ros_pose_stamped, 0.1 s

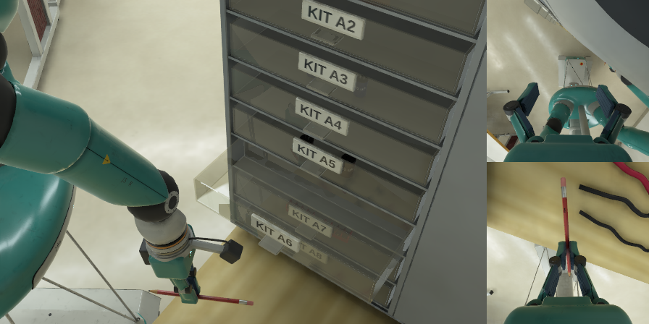R 459 -141 67, 14 -2 -99, -14 -99 0, 6. L 491 124 478, 0 0 -100, 0 -100 0, 96. Camera 572 -626 857, -3 70 -71, 100 3 -1
right_pose: {position: {x: 0.4587, y: -0.1407, z: 0.0674}, orientation: {x: 0.995, y: -0.068, z: 0.070, w: 0.004}}
right_gripper: {position: 0.0057}
left_pose: {position: {x: 0.4908, y: 0.1241, z: 0.4784}, orientation: {x: 1.000, y: 0.000, z: 0.000, w: 0.002}}
left_gripper: {position: 0.0960}

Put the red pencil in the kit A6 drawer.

right_pose: {position: {x: 0.4574, y: -0.1457, z: 0.1171}, orientation: {x: 0.993, y: -0.095, z: 0.073, w: -0.003}}
right_gripper: {position: 0.0000}
left_pose: {position: {x: 0.4908, y: 0.1239, z: 0.4785}, orientation: {x: 1.000, y: 0.000, z: 0.000, w: 0.002}}
